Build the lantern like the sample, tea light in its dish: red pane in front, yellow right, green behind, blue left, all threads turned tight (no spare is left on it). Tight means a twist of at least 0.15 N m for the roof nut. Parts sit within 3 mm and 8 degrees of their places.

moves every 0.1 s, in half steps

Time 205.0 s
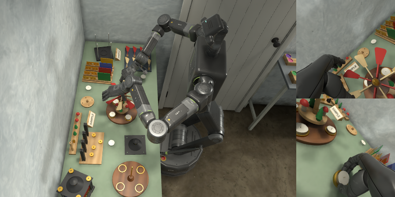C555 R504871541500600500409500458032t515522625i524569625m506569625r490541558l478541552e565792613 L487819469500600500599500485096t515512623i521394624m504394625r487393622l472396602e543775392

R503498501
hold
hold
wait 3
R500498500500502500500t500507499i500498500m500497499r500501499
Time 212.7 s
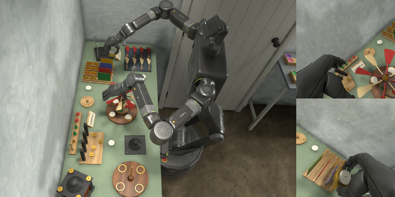C555 R475824566500600499400500501043t515516624i524575625m506574625r490542556l478542551e561766616 L489807461500600500600500491096t515512623i521394624m504394625r487393622l472396602e547771388

R521496546500508500500 B501505518
R522496549500508500500 B501505519
R523498551500508500500e534494528 L502498499 B500506520
R525498555500510500500 B500506521
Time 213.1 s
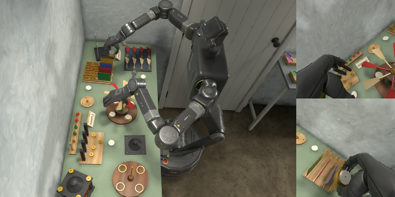C555 R475824566500600499400500502043t515516624i524575625m506574625r490542556l478542551e560767616 L491807451500600500600500496096t515512623i521394624m504394625r487393622l472396602e553770382

R528496555500510500500 B500506522
R529498559500510500500 B500506523
R528498560500510500500 B500506524
R529496562500510500500 B500506524
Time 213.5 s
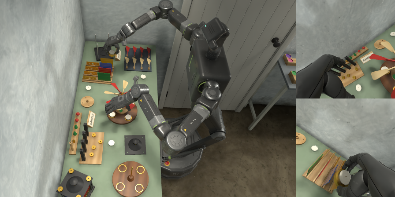C555 R475824566500600499400500502043t515516624i524575625m506574625r490542556l478542551e560766617 L494807442500600500600500502096t515512623i521394624m504394625r487393622l472396602e561770376

R529498562502510499500 B500506525
R529496564502510499500 B500506525
R530496561500510500500 B501507524
R529496562500510500500 B501507524
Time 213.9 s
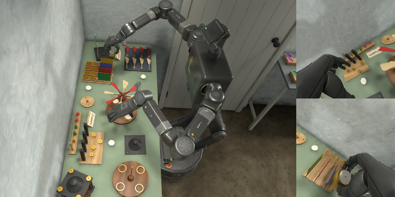C555 R475824566500600499400500502043t515516624i524575625m506574625r490542556l478542551e560767616 L499807429500600500599500511096t515512623i521394624m504394625r487393622l472396602e570770369

R528496560500510500500 B500506524
R527496558500510500500 B500506524
R529498559500510500500 B500506523
R528498555500508500500 B500506522
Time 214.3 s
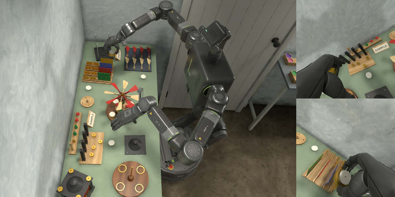C555 R475824566500600499400500502043t515516624i524575625m506574625r490542556l478542551e561767616 L504807418500600500598500518096t515512623i521394624m504394625r487393622l472396602e579770364

R526498552500508500500 B500505521
R522496549500508500500 B500505519
R521496546500508500500 B500505518
R521496543500508500500 B500505517
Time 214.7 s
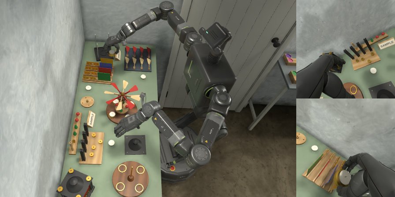C555 R475824566500600499400500502043t515516624i524575625m506574625r490542556l478542551e562767615 L508807410500600500597500523096t515512623i521394624m504394625r487393622l472396602e587770360

R521496537500506500500 B501504516
R517496534500506500500 B501504514
R513498531500506500500 B500503512
R513498525 B500503510
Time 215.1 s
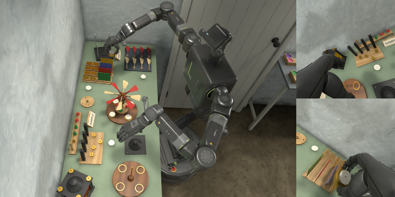C555 R475824566500600499400500502043t515516624i524575625m506574625r490542556l478542551e563767614 L512807404500600500596500527096t515512623i521394624m504394625r487393622l472396602e592770357

R513496521501504502500 B500502509
R510496515 B500502507
R505498511 B500501505
R504498507
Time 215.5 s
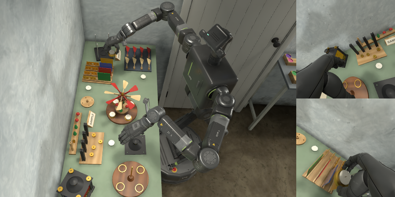C555 R475824565500600499400500501043t515516624i524575625m506574625r490542556l478542551e563767613 L513807402500600500596500529096t515512623i521394624m504394625r487393622l472396602e595770356

hold
R504498503500502500500 B500500501
R508496507 B500501504
R511496513502502499500 B501501506
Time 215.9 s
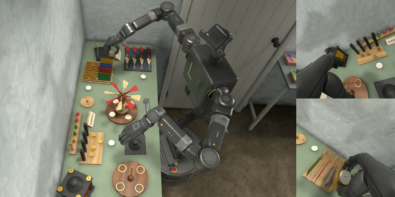C555 R475824566500600499400500501043t515516624i524575625m506574625r490542556l478542551e563767613 L514807401500600500596500530096t515512623i521394624m504394625r487393622l472396602e596770356

R513496518502504499500 B501502508
R513496522500504500500 B501502509
R516496528500504500500 B501503511
R521496532500506500500 B502503513
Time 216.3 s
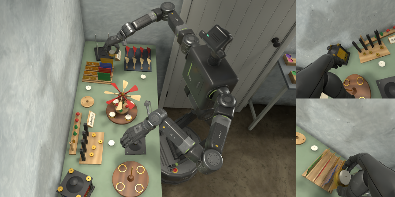C555 R475824566500600500400500502043t515516624i524575625m506574625r490542556l478542551e564767612 L516806397500600500595500532096t515512623i521394624m504394625r487393622l472396602e599770354

R522498536500506500500 B502504515
R524498539500508500500e538506514 B502504517
R526496543500508500500e540508513 B502504518
R529496548500508500500e544504516 B503504520
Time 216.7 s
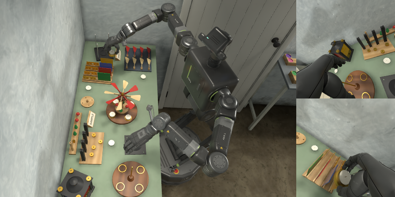C555 R475824566500600500400500502043t515516624i524575625m506574625r490542556l478542551e565768611 L521807390500600500593500537096t515512623i521394624m504394625r487393622l472396602e605771352

R528494551500508500500e546500515 B503505520
R529498555500508500500e548502516 B503505522
R531498554500510500500e552506514 B502505522
R533496557500510500500e552504514 B503506524
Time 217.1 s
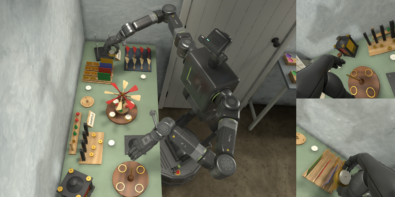C555 R475824566500600499400500502043t515516624i524575625m506574625r490542556l478542551e566769609 L526807382500600500590500543096t515512623i521394624m504394625r487393622l472396602e613771349

R534496559502510499500e551504513 B503506524
R535496561500510500500e555502513 B503506524
R535498561500510500500e557504512 B503505524
R535498561500510500500e556504510 B503506524
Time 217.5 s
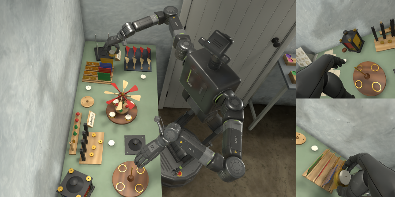C555 R475824566500600499400500502043t515516624i524575625m506574625r490542556l478542551e568769605 L533806374500600500587500549096t515512623i521394624m504394625r487393622l472396602e623770347

R534498559502510499500e554504509 B503506525
R534496559502510499500e553504507 B503506524
R534496559500510500500i498492499m501494499r500501499 B503505524
R531498558500510500500 B503505523
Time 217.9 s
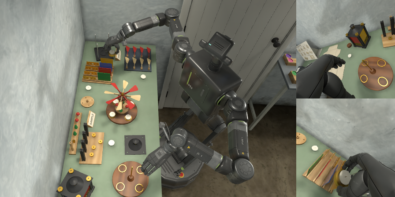C555 R475824566500600499400500501043t515516624i524575625m506574625r490542556l478542551e570770601 L542806365500600500583500556096t515512623i521394624m504394625r487393622l472396602e632770345

R531498558500510500500 B503505523
R529496555500510500500 B502505522
R527496549500510500500 B502505521
R526496547502508499500e539504503 B502505520
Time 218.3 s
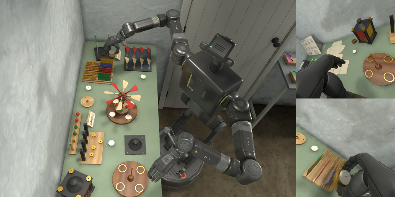C555 R475824566500600499400500502043t515516624i523575625m507574626r490543556l478542551e572769597 L549806358500600500579500561096t515512623i521394624m504394625r487393622l472396602e641770344

R526498543502508499500 B503504518
R522498540500506500500 B502504517
R521498537500506500500 B502504515
R517496534500506500500 B502503514
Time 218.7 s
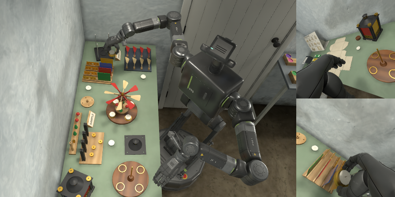C555 R475824566500600500400500501043t515516624i523575625m507574626r490543556l478542551e573770593 L554806354500600500577500564096t515512623i521394624m504394625r487393622l472396602e648770344

R516496528500506500500 B502502512
R513498521500504500500 B501502510
R510498520 B501502507
R509498513500502500500 B501502506
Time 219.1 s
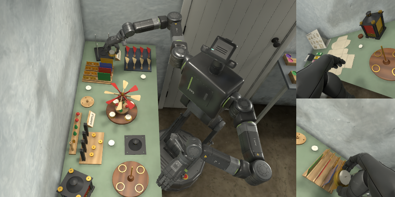C555 R475824566500600499400500501043t515516624i523575625m507574626r490543556l478542551e574769591 L558806351500600500575500567096t515512623i521394624m504394625r487393622l472396602e652770344

R506496508 B500501504
hold
hold
hold
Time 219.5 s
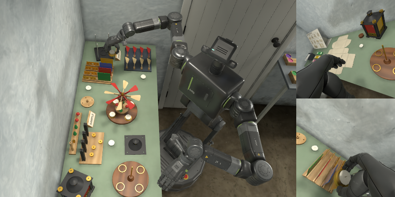C555 R475824566500600499400500501043t515516624i523575625m507574626r490543556l478542551e574769590 L559806350500600500574500567096t515512623i521394624m504394625r487393622l472396602e653770344

R499498498
hold
hold
R492494515
R480492537
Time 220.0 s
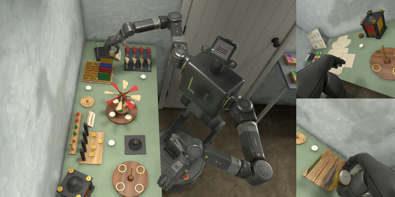C555 R475824566500600499400500501043t515516624i523575625m507574626r490543556l478542551e574769591 L559806350500600500574500567096t515512623i521394624m504394625r487393622l472396602e653770344

R467490559
R457488575e475506499
R451486589501498502500e463512498
R449486595e453514496
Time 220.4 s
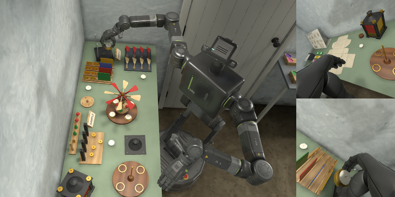C555 R467822582500600499400500501043t515516624i523575625m507574626r490543556l478542551e569770590 L559806350500600500574500567096t515512623i521394624m504394625r487393622l472396602e653770344

R449486599503498501500
R449488599
R451504594
R457526580
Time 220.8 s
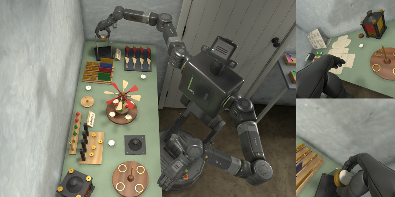C555 R456821602500600499400500500043t515516624i523575625m507574626r490543556l478542551e556772588 L559806350500600500574500567096t515512623i521394624m504394625r487393622l472396602e653770344

R472552552
R487568522
R497574504
R501572497
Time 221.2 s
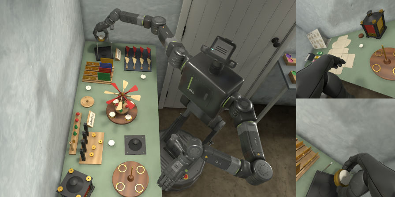C555 R452832609500600500400500500043t515516624i523575625m507574626r490543556l478542551e549777586 L559806350500600500574500567096t515512623i521394624m504394625r487393622l472396602e653770344

R504572498
R501572497
R501572497
R500572496
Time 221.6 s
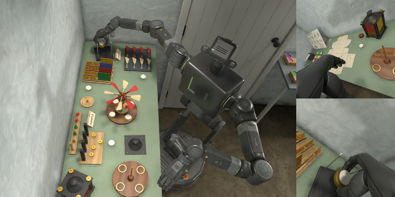C555 R453849610500600500400500500043t515516624i523575625m507574626r490543556l478542551e547783584 L559806350500600500574500567096t515512623i521394624m504394625r487393622l472396602e653770344

R501572497
R501568497
R501556497
R501540497i500493499m499493498
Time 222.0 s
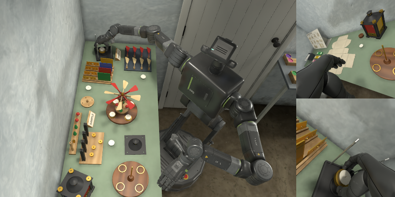C555 R453864609500600500400500500043t515516624i523575625m507574626r490543556l478542551e543791580 L559806350500600500574500567096t515512623i521394624m504394625r487393622l472396602e653770344

R501520497
hold
hold
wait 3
R500496496
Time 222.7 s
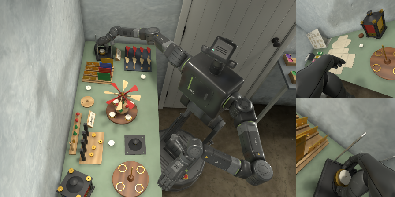C555 R453867609500600500400500500043t515516624i524574625m506574625r490543556l478542551e542793579 L559806350500600500574500567096t515512623i521394624m504394625r487393622l472396602e653770344

R499494494
hold
hold
hold
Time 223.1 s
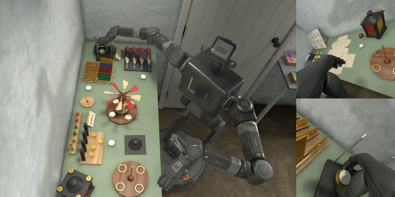C555 R452866609500600500400500500043t515516624i524574625m506574625r490543556l478542551e542793579 L559806350500600500574500567096t515512623i521394624m504394625r487393622l472396602e653770344

R502478499
R503454501
R506428504e523468520
R507410505
